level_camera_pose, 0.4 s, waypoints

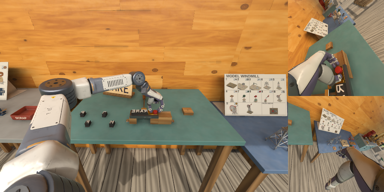R 475 150 135, 0 100 0, 67 0 74, 96, tips 15 -12 123, 21 106 124, 4 106 125, -13 107 122, -28 104 102. L 64 402 581, -1 100 0, -97 -1 -23, 30, tips 15 -24 124, 24 -69 125, 6 -69 126, -10 -41 63, -22 -40 56. Head 42 28. Camera 482, 0 47 88, 100 0 0
R619538284500600500567500574096t500500500i500500500m500500500r500500500l500500500 L516600395499600500403499477030t500500500i500500500m500500500r500500500l500500500 E500500

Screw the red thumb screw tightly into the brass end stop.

L516600395500600499439499421030r500501503l501500502
